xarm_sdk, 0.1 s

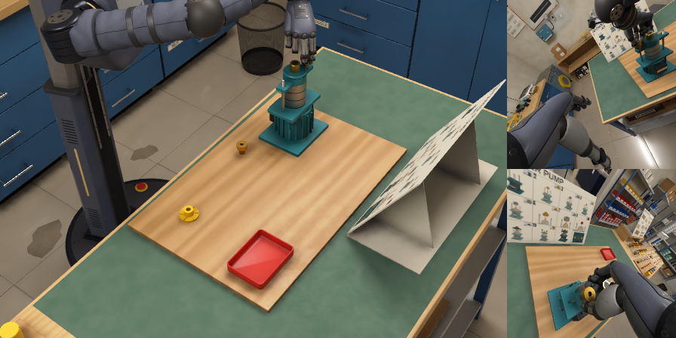R 580 18 238, 0 0 -100, 35 -94 0, 22, tips 14 28 125, 24 65 126, 6 65 126, -9 40 66, -21 39 60. L 392 329 331, 0 0 -100, -99 17 0, 96, tips 15 12 123, 21 -106 124, 4 -106 125, -13 -107 122, -28 -104 102. Base. Camera 908 -1399 1261, -23 68 -70, 96 29 -3
right.set_servo_cartesian([579.9, 18.1, 238.3, 179.8, -0.1, 20.7])
right.set_gripper_position(195)
right.move_thumb(14.1, 28.0, 125.1)
right.move_index(24.3, 65.0, 125.7)
right.move_middle(6.3, 65.1, 125.7)
right.move_ring(-9.4, 40.1, 66.0)
right.move_little(-21.1, 38.7, 59.5)
left.set_servo_cartesian([392.2, 329.0, 330.5, 179.8, 0.0, -99.8])
left.set_gripper_position(850)
left.move_thumb(15.1, 12.0, 123.1)
left.move_index(21.1, -105.7, 124.2)
left.move_middle(4.0, -106.2, 125.3)
left.move_ring(-12.5, -106.9, 121.5)
left.move_little(-28.1, -104.4, 102.2)
base.move(0.0, 0.0, 0.0)

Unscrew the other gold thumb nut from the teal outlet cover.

right.set_servo_cartesian([579.8, 17.5, 238.2, 179.7, 0.0, 20.3])
right.set_gripper_position(53)
right.move_thumb(16.1, 40.0, 121.1)
right.move_index(23.3, 61.0, 123.7)
right.move_middle(6.3, 61.1, 122.7)
right.move_ring(-10.4, 40.1, 63.0)
right.move_little(-21.1, 39.7, 57.5)
left.set_servo_cartesian([392.1, 328.2, 330.9, 179.8, 0.1, -99.8])
